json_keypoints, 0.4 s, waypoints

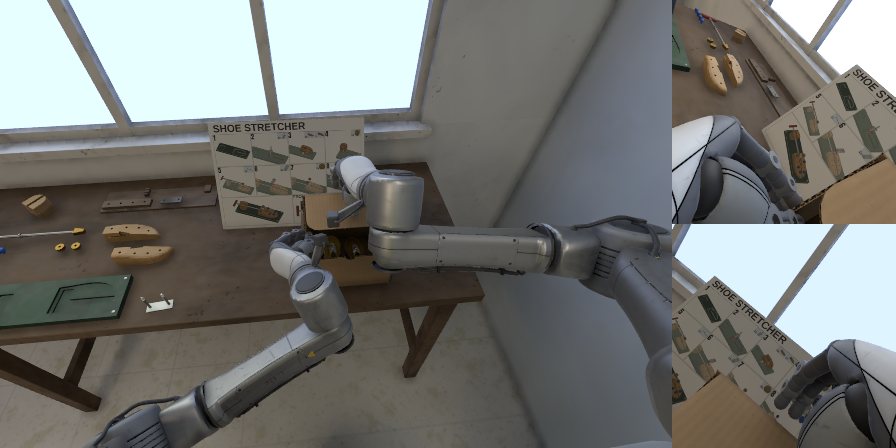R 623 -85 270, 34 6 -94, 92 16 35, 55, tips 13 15 134, 25 85 136, 7 86 135, -11 86 131. L 605 7 177, 81 -39 -44, -35 -92 19, 0, tips 17 -41 135, 25 -57 135, 7 -57 135, -12 -56 131. Base. Head -7 49. Camera 133 -10 754, 65 -8 -75, -12 -99 0
{"right": {"points": [582.3, -93.2, 382.7, 588.5, -91.4, 257.2, 657.5, -79.5, 283.0], "thumb": [12.7, 14.6, 133.5], "index": [24.8, 85.4, 135.7], "middle": [6.7, 85.5, 135.1], "ring": [-10.9, 85.9, 130.8]}, "left": {"points": [507.8, 53.8, 229.1, 601.3, -2.6, 178.4, 608.3, 15.8, 174.7], "thumb": [16.9, -40.8, 134.7], "index": [24.6, -56.9, 134.9], "middle": [6.7, -57.3, 135.5], "ring": [-11.7, -56.2, 130.8]}, "base": [0.0, 0.0, 0.000], "head": [-0.118, 0.850]}

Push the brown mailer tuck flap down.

{"right": {"points": [626.9, -90.0, 370.1, 597.1, -91.2, 247.5, 674.8, -88.2, 253.4], "thumb": [12.3, 11.7, 134.0], "ring": [-10.9, 85.1, 130.8]}, "left": {"points": [507.9, 54.5, 229.5, 601.1, -2.5, 179.0, 608.1, 15.8, 175.2], "thumb": [18.9, -59.2, 127.9], "index": [24.3, -53.7, 133.7], "middle": [6.5, -50.7, 132.7], "ring": [-11.3, -52.6, 129.2]}, "base": [0.0, -0.2, 0.000]}
